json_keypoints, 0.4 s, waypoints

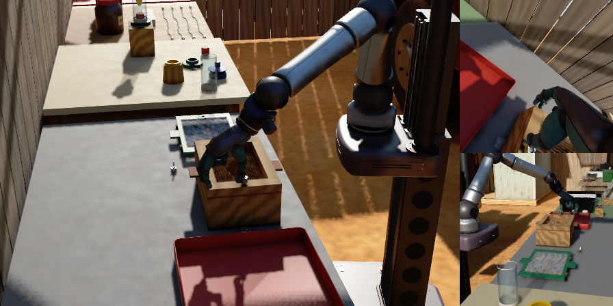R 471 441 136, 0 -1 -100, 98 20 0, 57, tips 9 12 124, 24 84 125, 6 84 125, -10 41 66, -21 39 59. Base. Camera 398 1802 870, 4 -90 -44, -100 -4 0
{"arm": {"points": [471.4, 441.7, 256.4, 433.5, 433.2, 136.4, 509.2, 448.7, 136.3], "thumb": [8.7, 12.1, 123.8], "index": [23.9, 84.3, 125.2], "middle": [6.2, 84.4, 125.2], "ring": [-9.9, 40.6, 66.0], "little": [-21.0, 38.7, 59.3]}, "base": [0.0, 0.0, 0.000]}

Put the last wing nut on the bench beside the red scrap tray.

{"arm": {"points": [443.0, 417.4, 256.1, 404.9, 409.0, 135.9, 482.4, 424.7, 136.3], "thumb": [14.9, 9.9, 124.5], "index": [23.8, 84.3, 125.1], "middle": [5.8, 84.4, 125.3], "ring": [-9.9, 40.7, 65.6], "little": [-20.7, 38.6, 59.2]}, "base": [-0.3, -0.1, 0.001]}
